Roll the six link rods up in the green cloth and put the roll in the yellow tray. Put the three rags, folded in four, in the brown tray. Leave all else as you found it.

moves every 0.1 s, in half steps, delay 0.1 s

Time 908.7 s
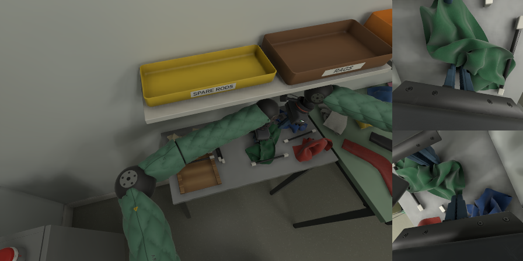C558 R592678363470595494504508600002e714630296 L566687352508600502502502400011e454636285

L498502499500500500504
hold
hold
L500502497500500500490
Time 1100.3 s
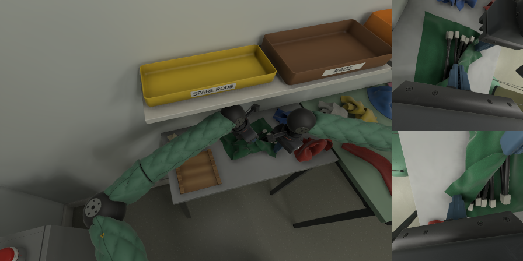C558 R585686337494600496450500587000e708638300 L560675345554584503538479410002e430647269

hold
hold
hold
hold
hold
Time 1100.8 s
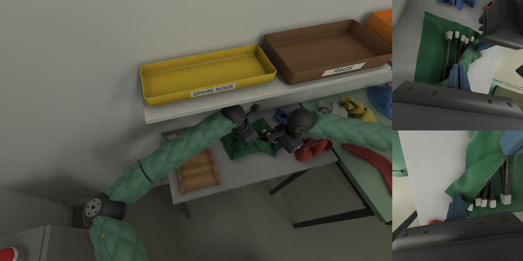C558 R585686337494600496450500587000e708638300 L560675345554584503538479410002e430647269

hold
hold
hold
R500500497501500498500 L504498490505498504500
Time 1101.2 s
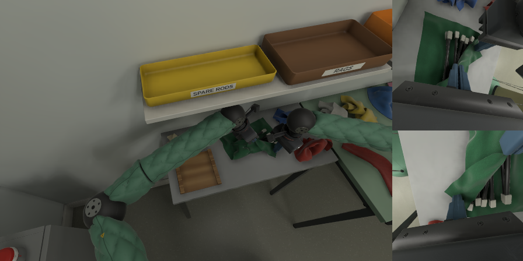C558 R585686337494600496450500587000e708638300 L560675345554584503538479410002e430647269

L509500481510494506500
R501500496501500498500 L512500476515490507500
R501500496501502498500 L515500476515490507500e497488500
R505500494501504498500 L514502481513492506500
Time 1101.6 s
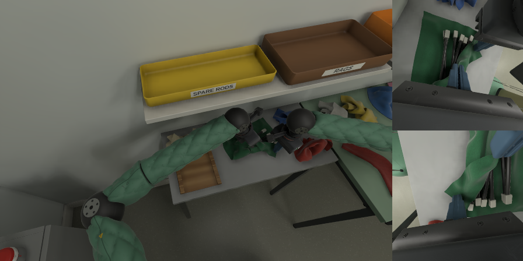C558 R585686337494600497450500587000e708638300 L561675343550586511542486410002e429645268

R509500492500506497500 L513502482510494506500
R513500491500510497500 L510506485507496504500
R516500487500516497500 L509508487507496504500
R519500484500520497500 L509508487506496502500
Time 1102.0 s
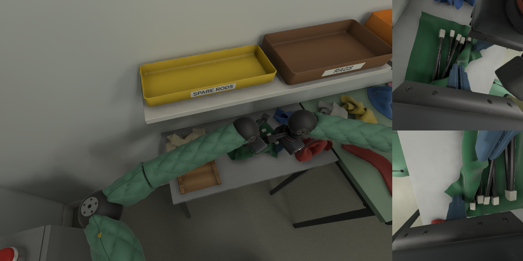C558 R587686336496600498456500590000e710637299 L564677339546587520547496412002e429643269

R519500484500522497500 L509506489506496502500
R515500486500524500500 L507504492
R509500489500524500510 L502504494503498503500
R505498491498526499508 L501500496
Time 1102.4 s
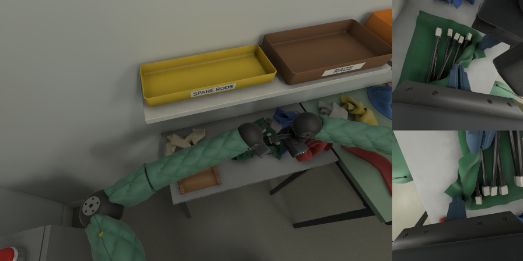C558 R591686333496600498471500596000e713638296 L566678337544587524549499413002e430643269

R502496491498526499511
R499492492498530499500
R499488492500532500507
R501484493499534502500e500496500
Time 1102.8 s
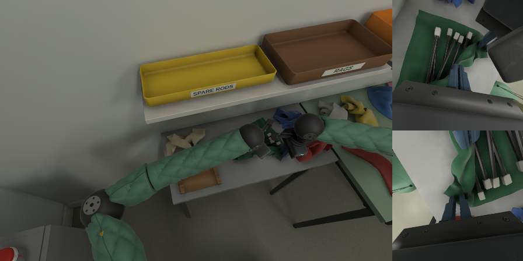C558 R591686332497600498490502600017e713638296 L566679337543587525550500413002e430643269

R501484493497534500506e499496502
R500482494497534500500e497494503
R497484495497532500506
R498484496500530500500
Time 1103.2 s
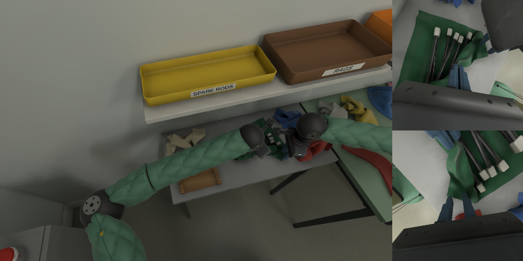C558 R591684331496600497512503599023e714636296 L566679337543587525549500413002e430643269

R500486494500526500505
R500486494498522499500
R498490496498516499500
R497492497500510500500
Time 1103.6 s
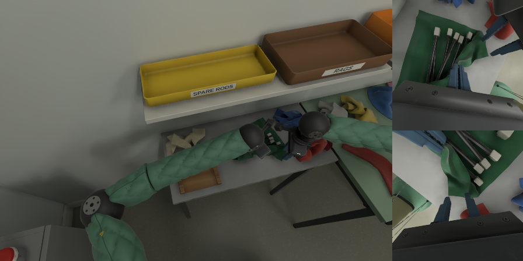C558 R592681330495600498531504595034e714635296 L566679337543587525550500413002e430643269

R500496497
hold
hold
R497496497500492500500 L498498499503500497500
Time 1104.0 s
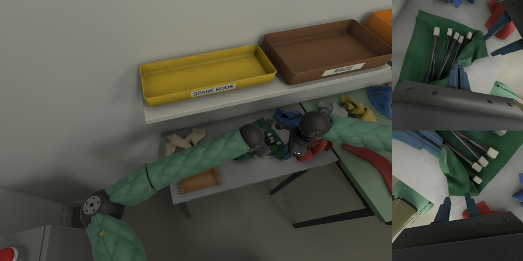C558 R592681330495600498535504594034e714635296 L566679337543587525550500413002e430643269

R496498499500486500500 L498498499502500494500
R496498499500482500500 L497496497504500493500
R497498497501478498500 L497496497505500491500
R497496497501474498500 L498496499506500490500
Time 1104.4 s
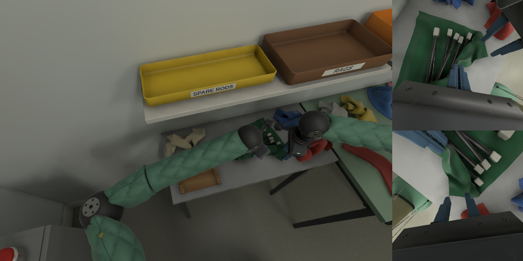C558 R591681330495600497525504597034e714636296 L566679337546585526549500413002e428646267

R496496499501472498500 L498496499506500490500
R496498499502472501500 L498496499506500490500
R496498499502470501500 L498496499506500490500
R496498499501466498500 L497496497506500490500
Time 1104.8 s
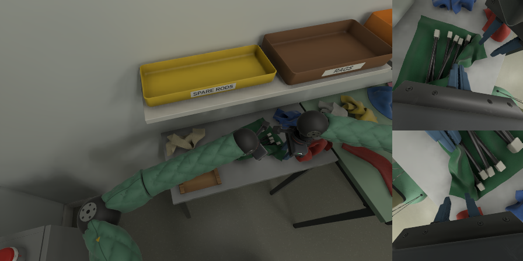C558 R590681330496600497505503600034e713636297 L566679337552580530549500413002e425649264

R494496500501464498500e489498509 L497496497506500490500
R493496499503464500500 L498498499506500490500e494516489
R494496498503464500500 L498496499505500491500
R494498498501464498500 L498494499504500493500
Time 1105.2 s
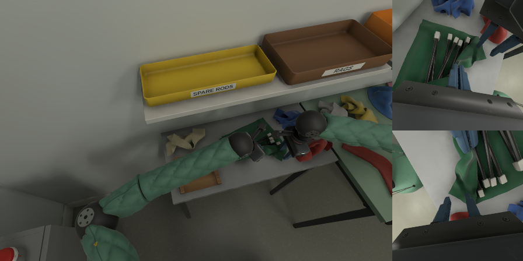C558 R589681331497600498479502598034e712635298 L566678337558575533549500413002e423652261

R496500499501464498500 L497498497502500494500
R494498500503464500500
R496496499503466500500
R494496498501466498500
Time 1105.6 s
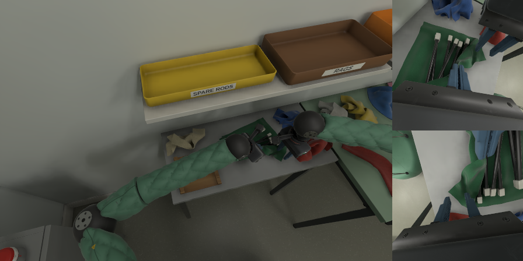C558 R589681331498600498454501589034e710635298 L566678337560572534549500413002e422653260

R494498498501466498500
R496498499501468498500
R496498499501470498500
R496498499502472501500
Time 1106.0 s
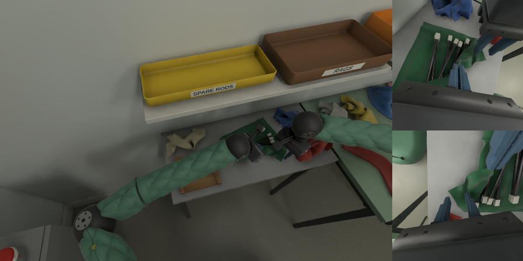C558 R588681331499600499437501577034e709635299 L566678337560572534549500413002e422653260

R496498499502474501500
R497498497501478498500
R497498497501480498500e492496506
R497500497500484500500
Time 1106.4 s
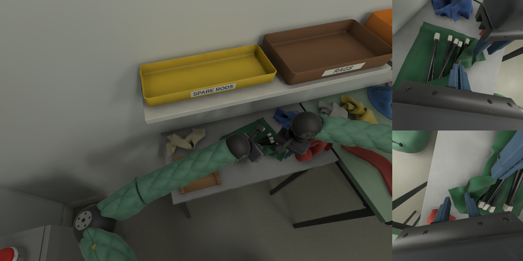C558 R587681331500600500422500563034e709635300 L566678337560572534549500413002e422653260

R498498499500486500500
R497498500500490500500
R497498500503494500500
R497506497
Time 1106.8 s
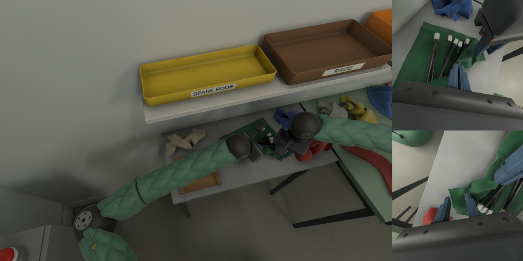C558 R587682331500600499417500556034e709635300 L566678337560572534549500413002e422653260

R498512496
R500518497500500500500
R498518499
R498514499
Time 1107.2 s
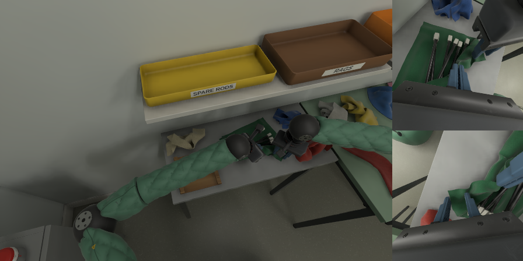C558 R587685331500600500417500555034e709636300 L566678337560572534549500413002e422653260

R498508499
L500496497
R500502497500500500492
hold
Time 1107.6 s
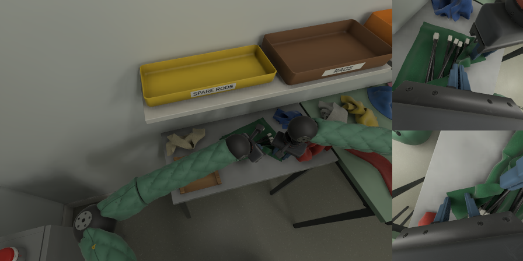C558 R587687331500600500417500555034e709637299 L566678337560572534549500413002e422653260

hold
hold
R498500499500500500495
hold
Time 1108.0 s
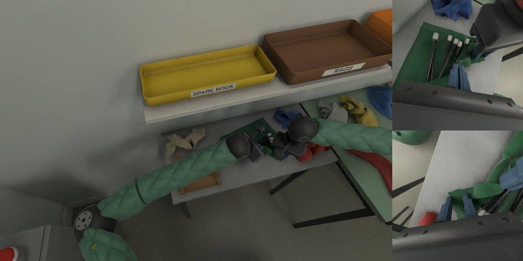C558 R587687331500600500417500555021e709637299 L566678337560572534549500413002e422653260

R500502497500500500493
hold
R500500497500500500495
hold
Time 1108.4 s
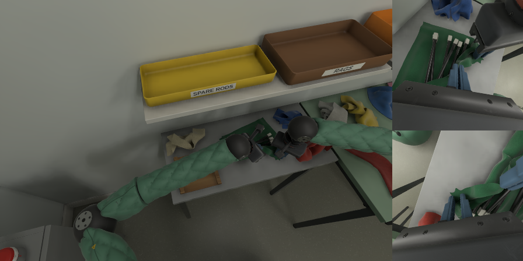C558 R587687331499600500417499555014e709637299 L566678337560572534549500413002e422653260

R498502499500500500497
hold
hold
R500500497500500500495
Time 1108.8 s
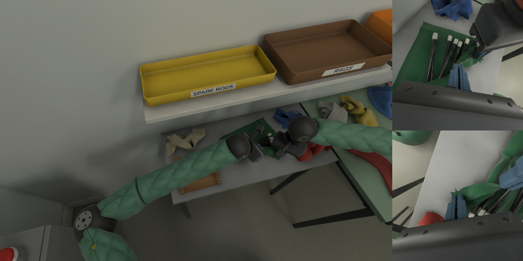C558 R587687331499600500417499555003e709637299 L566678337560572534549500413002e422653260

hold
hold
hold
hold
hold
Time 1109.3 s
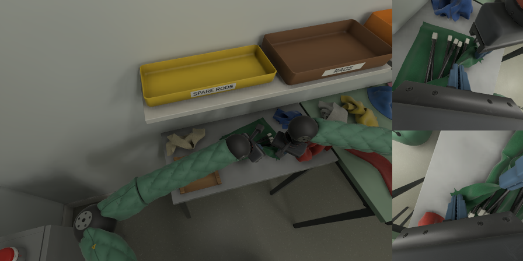C558 R587687331499600500417499555002e709637299 L566678337560572534549500413002e422653260

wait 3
R500496500498508499500 L498496499
R502492501496516502500
R502486504496524505500 L497494500502500501500
R503482505496528505500 L497492500500500503500
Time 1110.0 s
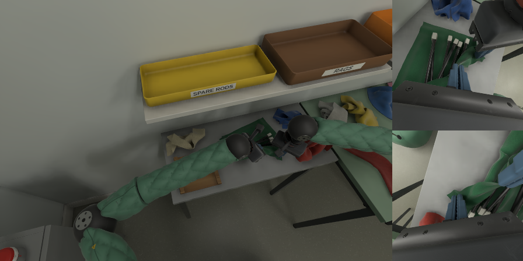C558 R587686332498600498421500561002e710637299 L566678337560572534549500413002e422653261

R503480505496532505500
R503482505493534505500 L496492499
R503480508493536505500 L496492499499498502500
R502480510493536505500e504496498 L494492500
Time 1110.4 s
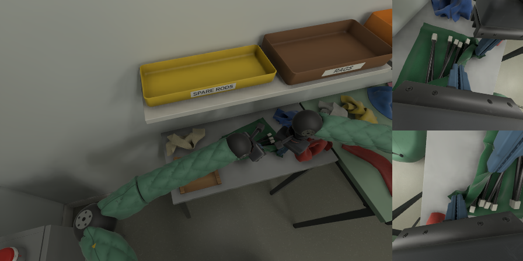C558 R588683333494600496434499575002e711637298 L566677338559573534549500413002e422652261

R502482510495536506500 L494492500499500504500
R502482510493536505500 L492492501
R505484510490536505500 L492490501
R505484512490534505500 L492490501499498502500
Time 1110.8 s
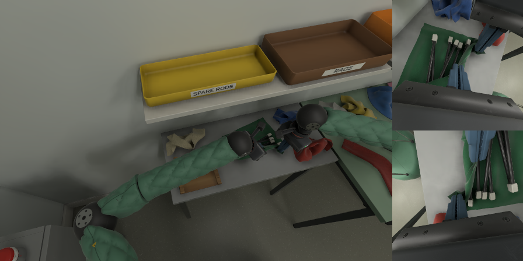C558 R588679336487599493458501591002e713637297 L566676338558574533549500413002e423651262

R507484514490536505500 L490490502497500503500
R507484517489538504500 L487490502
R507484517486538504500 L486490501497500503500
R501484517486538504500 L490488499
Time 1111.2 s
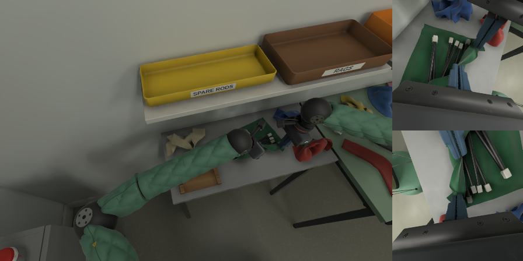C558 R588677338481598490478506597002e714637296 L565675339558575532548499413002e423650262

R500486516486536504500e499498502 L494490500496502502500
R500488516485536505500 L494492500
R500488516485534505500 L494494500497502500500
R497492516486532504500 L493496502497502500500
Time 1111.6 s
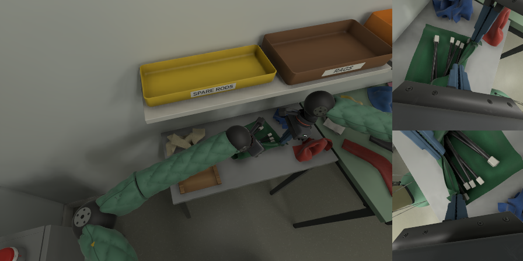C558 R589675342474595485504516599002e715636295 L564674339558576529548498412002e423649263

R496494517486532501500 L492496503494504500500
R495496515485532503500 L492496503494504500500
R495496515485532503500 L492498503494504500500
R496496517482532503500 L492498503494504500500
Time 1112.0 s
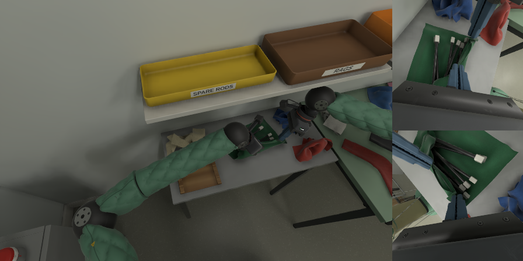C558 R588674346468593481526527593002e715638295 L563673340559577525545495411002e423649263

R494494516480530501500 L490496505493506499500
R493496518480530501500 L489496506493506499500
R494496516484528500500 L490498505493504499500
R495496515486524501500e492502506 L492498503494504500500
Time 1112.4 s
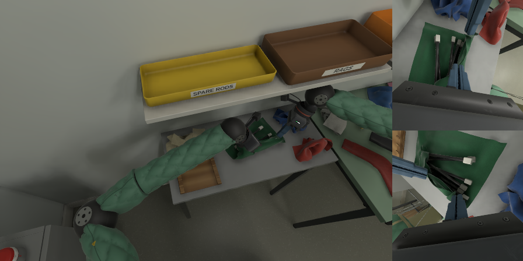C558 R586674350460589476546542578002e714639295 L562673342560577519542490410002e424649263

R498494511489520501500 L495498503496504499500
R499494507492516501500 L496496502497504500500
R499496504
hold
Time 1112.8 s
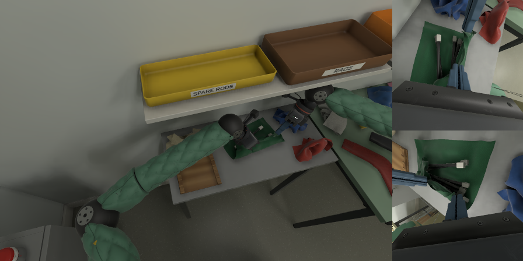C558 R586673352457587475555547569002e714639295 L561673343561577516540487409002e425650264

hold
hold
R499498504494506500500 L494500500496502499500
R498500511489514501500 L493502502493504496500
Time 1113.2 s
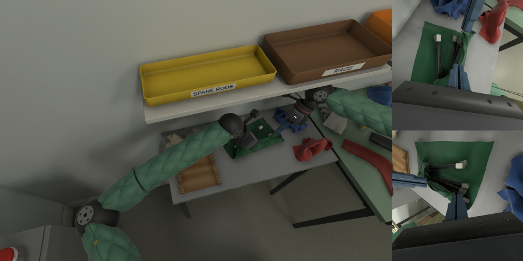C558 R586673352456586475556548568002e714639296 L561673343561578515539487409002e425650264

R497502516486518501500 L492504506491508495500
R497504519486520501500 L492504506491510495500
R497504519483522501500 L492504506491510495500
R496506517483520501500 L490506505491508495500
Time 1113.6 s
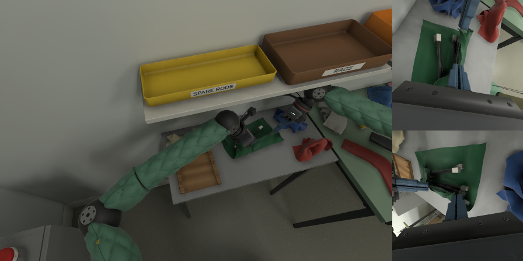C558 R585674356451583472563556554002e713641296 L560674344565576507534480408002e426653264

R496506517486518501500 L490508505488508495500
R495508515487516500500 L490508505488510495500e516516509
R497510516487516500500 L490510505488510495500e516516509
R497512513487514500500 L490510505491510495500e516518509
